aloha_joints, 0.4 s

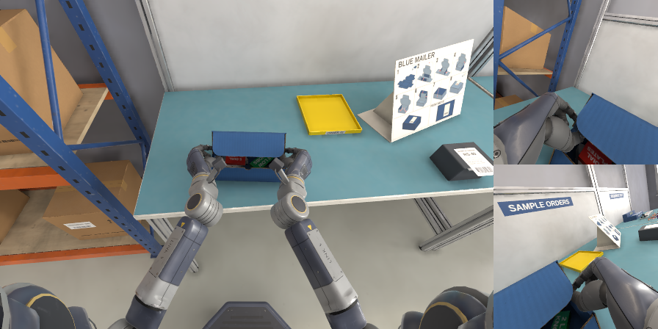R joints 24 2 -49 99 -59 -46 123, 565 -118 1016, 82 33 -46, 48 -84 24, 0, tips 20 41 124, 16 53 126, 7 45 63, -10 43 56, -22 42 51. L joints 34 4 -60 98 -54 -43 119, 569 103 1014, 79 -39 -48, -54 -81 -23, 7, tips 15 -32 124, 15 -65 126, 7 -44 71, -10 -41 62, -22 -40 56. Torso joints 681. Base. Head 0 52. Camera 108 0 1536, 62 0 -79, 0 -100 0
[0.601, 0.062, -1.046, 1.716, -0.941, -0.752, 2.080, 0.07, 0.015, -0.032, 0.124, 0.015, -0.065, 0.126, 0.007, -0.044, 0.071, -0.010, -0.041, 0.062, -0.022, -0.040, 0.056, 0.424, 0.034, -0.862, 1.722, -1.036, -0.794, 2.144, 0.00, 0.020, 0.041, 0.124, 0.016, 0.053, 0.126, 0.007, 0.045, 0.063, -0.010, 0.043, 0.056, -0.022, 0.042, 0.051, 0.681, 0.000, 0.000, 0.000, 0.003, 0.903]

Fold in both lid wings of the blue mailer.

[0.668, -0.142, -0.926, 1.852, -0.866, -0.596, 1.819, 0.06, 0.016, -0.032, 0.125, 0.015, -0.061, 0.126, 0.006, -0.044, 0.073, -0.010, -0.041, 0.066, -0.022, -0.040, 0.059, 0.428, 0.033, -0.860, 1.720, -1.004, -0.778, 2.115, 0.00, 0.014, 0.073, 0.107, 0.024, 0.017, 0.103, 0.007, 0.045, 0.063, -0.010, 0.044, 0.056, -0.021, 0.042, 0.051, 0.681, 0.000, 0.000, 0.000, 0.002, 0.902]
